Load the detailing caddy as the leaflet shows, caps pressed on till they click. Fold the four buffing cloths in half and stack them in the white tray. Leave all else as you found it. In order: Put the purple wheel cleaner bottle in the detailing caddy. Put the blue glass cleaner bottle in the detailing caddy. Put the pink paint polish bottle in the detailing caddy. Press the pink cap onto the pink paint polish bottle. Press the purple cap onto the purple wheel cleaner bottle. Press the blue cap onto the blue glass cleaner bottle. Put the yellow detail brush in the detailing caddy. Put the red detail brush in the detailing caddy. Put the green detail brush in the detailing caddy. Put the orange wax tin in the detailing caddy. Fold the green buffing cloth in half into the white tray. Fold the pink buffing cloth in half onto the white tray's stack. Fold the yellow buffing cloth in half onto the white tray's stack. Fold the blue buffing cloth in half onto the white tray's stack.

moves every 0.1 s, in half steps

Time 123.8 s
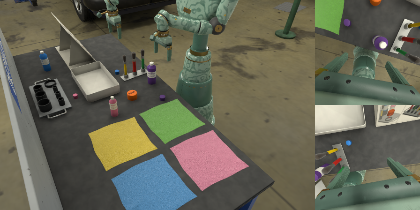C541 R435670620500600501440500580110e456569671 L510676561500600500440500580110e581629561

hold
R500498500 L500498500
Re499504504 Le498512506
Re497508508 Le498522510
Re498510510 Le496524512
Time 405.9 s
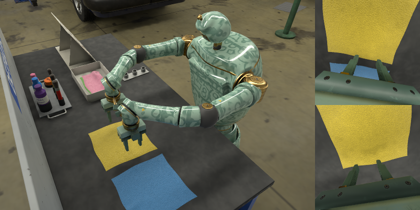C541 R451712466500600500413500450052e476657534 L475711421500600500587500549052e547654413

R481542492 L481540492
R484542491 L483540493502500501500
R487538491 L485538494
R489524495 L491524496
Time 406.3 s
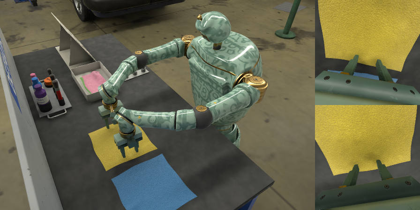C541 R448720464501600500413501450052e478663530 L471719419500600501587500549052e544660417

hold
hold
hold
hold
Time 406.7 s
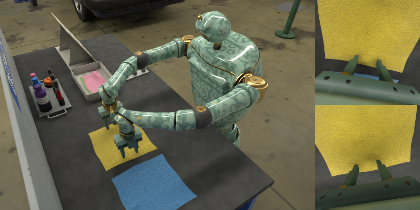C541 R447721464500600500413500450052e479663529 L471720419500600501587500549052e543661417

R502502501 L502502501
R502504501 L502504501
R502504501 L502506501
R503504500 L500506500
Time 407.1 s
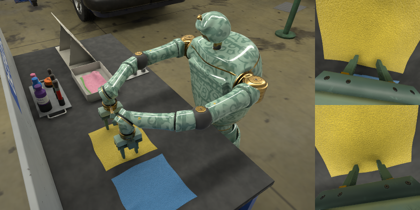C541 R447722464500600500413500450052e479664529 L471721419500600500587500549052e543661417

R502504501 L502506501
R500504500 L502506501
R500506500 L502506501
L500506500
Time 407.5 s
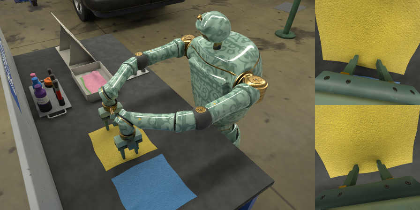C541 R447723464500600500413500450052e479664529 L471722419499600500587500549052e543662417

R502506501
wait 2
L502508501
L502506501
hold
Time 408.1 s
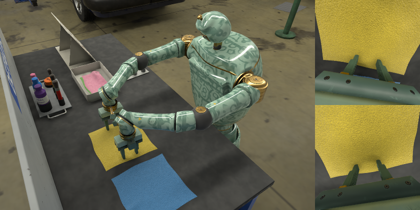C541 R447723464500600500413500450052e479665529 L471722419499600500587501549052e543662417

hold
R500504500
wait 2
R500504500499502502493 L500506500501500498494
hold
R500506500500500500500
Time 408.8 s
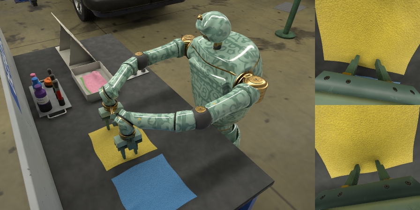C541 R447723464500600500413500451045e479664529 L471722419499600500587501549046e543662418

hold
R500504500500500500496 L502506501501500498495
hold
R498506499
hold
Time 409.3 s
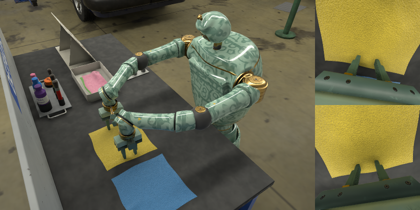C541 R447723464500600500413500451042e479665529 L471722419499600500587501549042e543662418

R498504499499500502493 L502506501501500498494
hold
L503508502
hold
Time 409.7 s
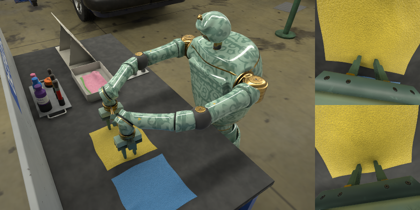C541 R447723464500600500413500451035e479665529 L471722419499600500587501550036e543662418

R498506499500500500495 L503506502501500498494
hold
hold
L503508500
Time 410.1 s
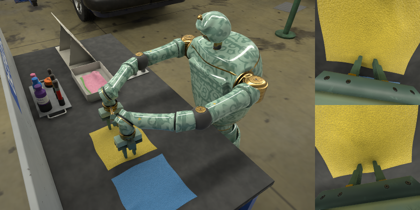C541 R447723464500600500413501451031e479665529 L471722419499600500587501550031e543662418

R500504500497500500494 L503508500501500498495
hold
L502506501
R498506499
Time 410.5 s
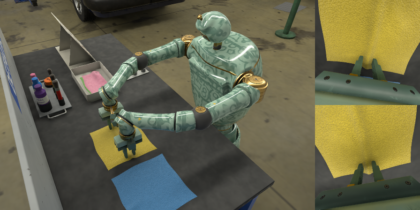C541 R447723464500600499413500451025e479665529 L471722419499600500587501550027e543662418

R498506499500500500495 L502506501501500498494
hold
L503508500
hold
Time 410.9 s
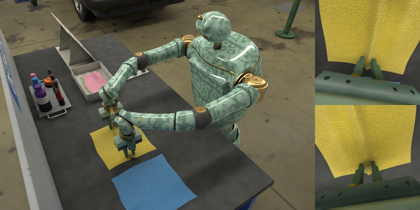C541 R447723464501600500413500451021e479665529 L471722419499600500587500550021e543662418

R497504500499500502494 L502508501501500498494
hold
R499506502
L503506500
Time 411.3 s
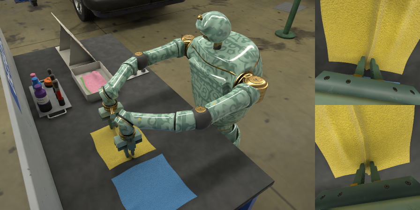C541 R447723464500600499413500451016e479665530 L471722419499600500587500550016e543662418

R498506499502500501495 L503506500501502498495
hold
hold
R499504502 L502508501
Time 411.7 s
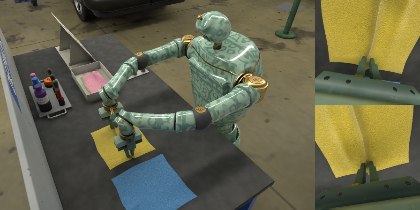C541 R447723464500600500413500451011e479665529 L471722419499600501587500549012e543662418

R499504502500500500494 L502508501498498499494
R499506502500500500494 L503506502498500499494
L502506501501500498500
hold
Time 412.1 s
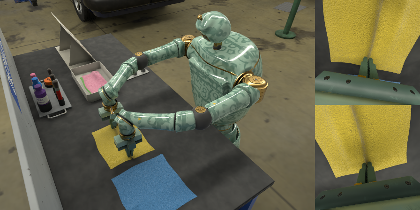C541 R447723464500600499413500451003e479665529 L471723419500600500587500550003e543662418

hold
L502508501
hold
hold
L502506501
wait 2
L502508501
R500504500
L502506501
R499506502
hold
L502508501
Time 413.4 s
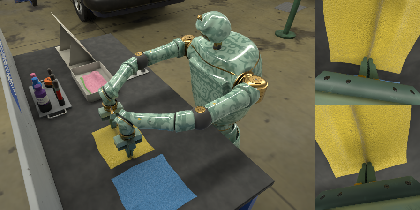C541 R447723464500600499413500451003e479665529 L471723419500600500587500550003e543662418

hold
hold
L502506501
hold
hold
L502508501
hold
R500504500
L502506501
R499506502
hold
L502508501
hold
hold
L502506501
hold
hold
L502508501
hold
hold
L502506501
hold
hold
L502508501
R500504500
hold
R499506502 L502506501
hold
hold
L502508501
hold
hold
L502506501
hold
L502508501
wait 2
R500492500 L502494501
R500476500 L502478501
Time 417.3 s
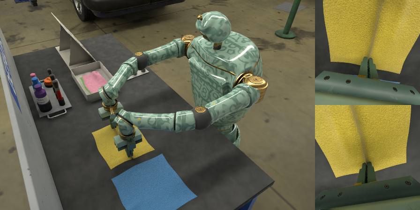C541 R447723464500600500413500451003e479664529 L471722419500600500587500550003e543662418

R502454501 L503456500500502500500
R502442504 L504442501
R502440501 L503440500
R502442501 L500442500
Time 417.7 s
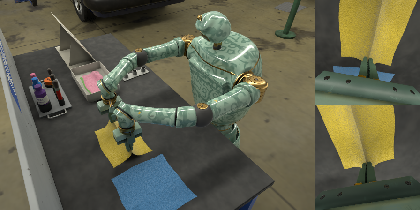C541 R447712464500600500413500451003e478659529 L471711419500600500587500549003e544657417

R500440503500500503500 L500440500499500502500
R498438503499500504500 L499440502498500503500
R498440503497500505500 L499440502497500505500
R497442505497500505500 L498440503495500507500
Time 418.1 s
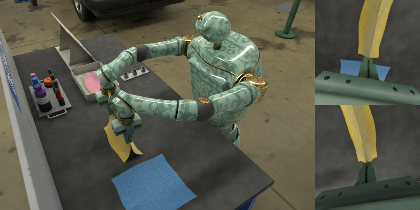C541 R446699464497600498413497451003e479652530 L470698419498600499587503549003e544650418

R493440507498500506500 L497440505495500507500
R493440507497498508500 L497442505495500507500
R490440508496498509500 L492440504494498508500
R487442508495500511500 L489442505494498508500
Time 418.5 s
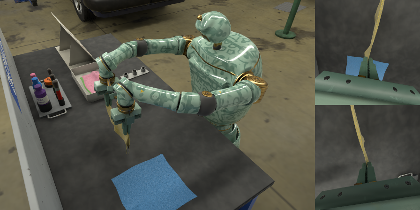C541 R445686465492600496414491450003e479645532 L469685420492600496587509549003e545643419

R488450506494500508500 L489450505494500508500e500466514
R488458506495500507500 L489458505494500508500e501470513
R489468505497500508500 L490468503495500507500e500484510
R492478504e504484505 L494478501
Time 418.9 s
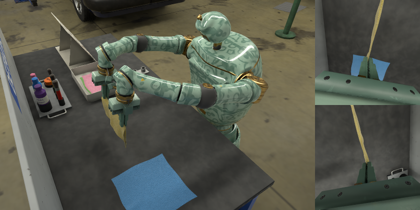C541 R442676466486599492415484451003e479641534 L466676421486599492586516549003e545638422

R496488502 L497488500499500502500
hold
hold
hold
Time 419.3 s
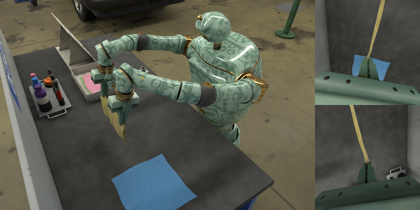C541 R441675466486599492415483451003e479639534 L466674421485599492586517549003e544637422

hold
hold
R502500501499500502500
hold
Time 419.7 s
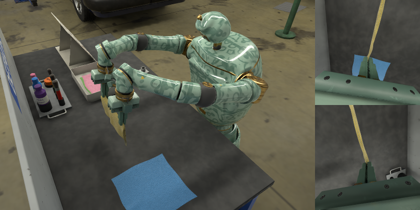C541 R441675466485599491415483451003e479639535 L466674421485599492586517549003e544637422

hold
hold
hold
hold
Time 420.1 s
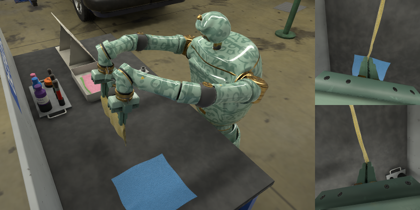C541 R441675466485598491415483451003e479639535 L466675421485599492586517549003e544637422

hold
hold
hold
B500497500
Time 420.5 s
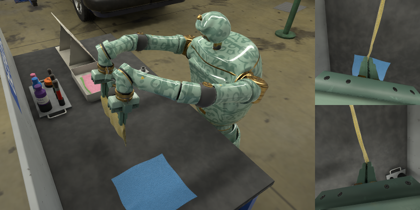C541 R441675466485598491415483451003e479639535 L466675421485599492586517549003e544637422

B500490500
B500482501
B500474501
B499467501
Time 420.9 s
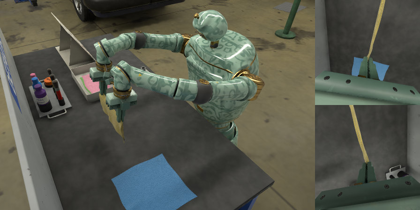C541 R438675472485598491415483451003e475639541 L463675427485599492586517549003e541637428

B499460501
R499498504 B499454502
B500448502
B500443502
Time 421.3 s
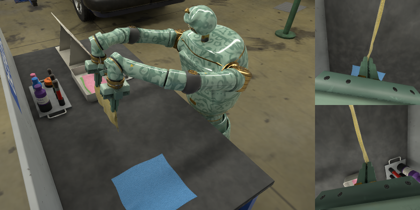C541 R429675488485598491415483450003e466639557 L454675444485599492585517549003e532637445

B499438502
B499435502
B499435502
B499433502
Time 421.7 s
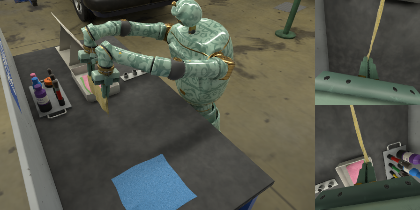C541 R415675512485598491415483450003e452639581 L440674468485599491585517550003e519637469

B499433503
B499432503
B499434502
B499438502
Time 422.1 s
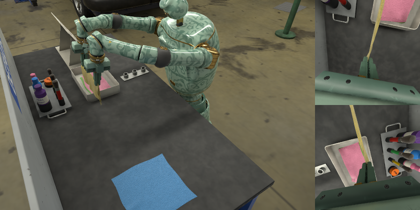C541 R401675536485598491416483449003e437639606 L426675492486599491585517551003e505637494

B500442502
B500446502
B499452501
B499457501
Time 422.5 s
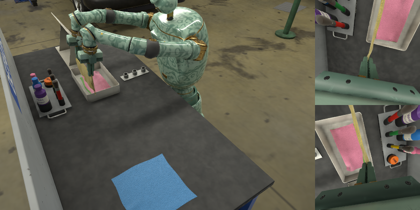C541 R389675556485598491416483449003e425639625 L415675512486599491584517551003e493637515

B500464501
B500471501
B500479501
B500487500
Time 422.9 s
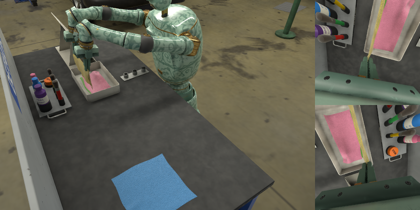C541 R382675567485598490416483448003e418639636 L408675523486599491584517551003e487637526

hold
hold
hold
hold
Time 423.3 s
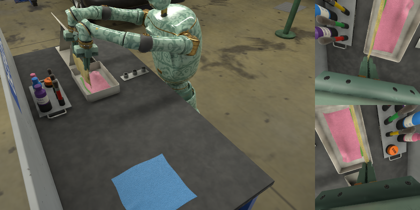C541 R382675568485598491416483448003e417639637 L408675523486599491584517551003e486637527

hold
hold
hold
R502498501
R502500501 L502500501
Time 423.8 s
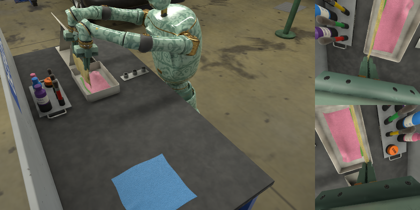C541 R382675568485598491416483448003e417639637 L408675524486599491584517551003e486637527

R497506500 L497506500
R494516498 L494514501
R491526499499500502500 L492526501499498502500
R493532500 L492532501
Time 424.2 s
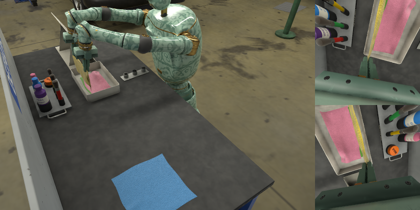C541 R380679567485598490416482448003e417642637 L406678524485598491584517552003e485639527

R496534502 L496534502499500502500
R499536502499498502500 L498536503498500503500
R503534502498498503500 L503534502497498505500
R508534506497500505500 L511534505
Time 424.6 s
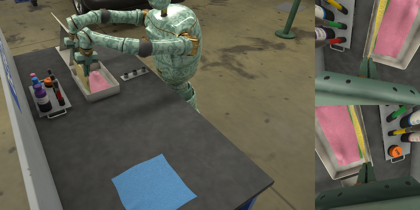C541 R380687568484598489417481448003e414646640 L406686524483598489583520552003e486643524

R514532508497500505500 L515532510499500504500
R519530511497500505500 L518528510498500506500
R522526513 L524526512497500505500
R524522514499500504500 L526524516498500503500
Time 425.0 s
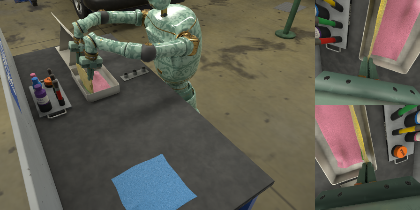C541 R383694570480597487418476448003e411650647 L409693526480597487582524552003e491646517

R526522516497500505500 L526522516498500503500
R523522516497500505500 L524520514498500503500
R521520515498500503500 L522518513497500505500
R519516511498500503500 L519516511e514496488
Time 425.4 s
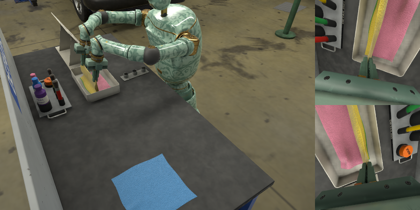C541 R388699573477596485419472449003e409652653 L414698529477596485581528551003e495647513

R516512509 L514512508499500502500
R510508507499500502500 L510508507499500502500
hold
hold
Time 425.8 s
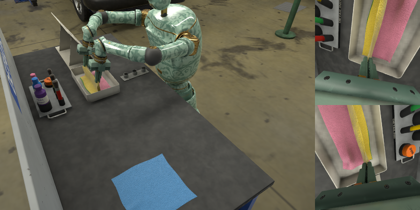C541 R390701574475596484419471449003e409653655 L416700531476596484581529551003e496647511

R502498501
L502498501
hold
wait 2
R507504505500500503500 L508504503499500502500
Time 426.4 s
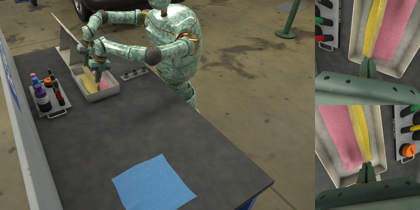C541 R391701574475596484419471449003e409653655 L416700531476596484581529551003e496647511

R511510508499500504500 L513510506498500503500
R519516511497500505500 L519518511497500505500
R521520515497502505500 L521522512497500508500
R523524516498502506500 L522522513497500508500
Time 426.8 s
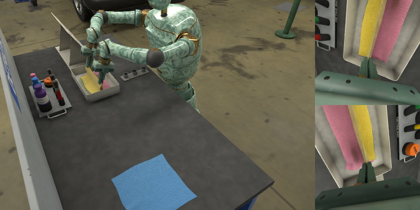C541 R394705577471594483420467450003e408655659 L420704533471594483580534550003e499648509

R524524514497500508500 L524522514495500507500
R523522516495500507500 L524522514495500507500
R523522516497500505500 L526524516495500507500
R524522514497500505500 L527524514495500507500
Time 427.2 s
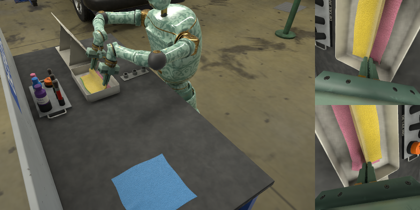C541 R399710580467592480422461451003e407657663 L425710536466592479578539549003e502650506

R524522514495500507500 L524522514497500505500
R520518514497500505500 L521518512497500505500
R518516513498500503500e500500507 L519514511
R514512508499500504500 L514512508498500503500
